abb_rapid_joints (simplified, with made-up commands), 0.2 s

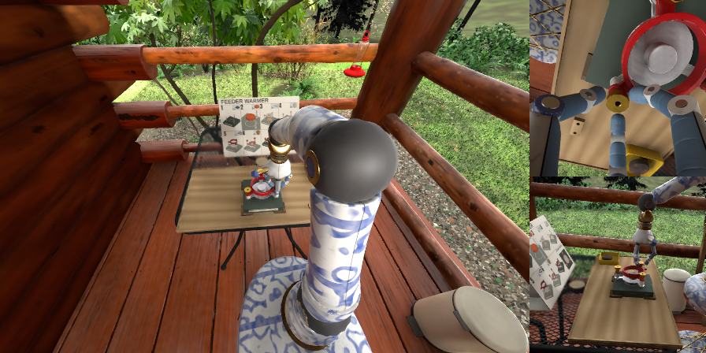R joints -12 10 -11 112 2 57 13, 450 8 845, 1 -1 -100, 97 -23 1, 32, tips 0 -24 146, 20 12 146, -21 12 146. Torso joints 354. Camera 19 136 1379, 67 -12 -73, -18 -98 0
MoveAbsJ [-11.6,10.3,-11.3,112.3,1.8,57.0,12.6], v10, fine, tool0;
g_MoveTo 31.6;
Set_thumb [0.0,-23.9,146.5];
Set_index [20.4,11.7,146.4];
Set_middle [-20.6,12.2,146.5];
Set_torso [354.1];

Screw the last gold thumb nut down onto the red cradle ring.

MoveAbsJ [-8.5,10.2,-7.7,112.4,0.8,56.7,-17.0], v80, fine, tool0;
g_MoveTo 31.7;
Set_thumb [0.0,-24.0,146.5];
Set_index [20.5,11.3,146.7];
Set_middle [-21.2,12.4,146.2];
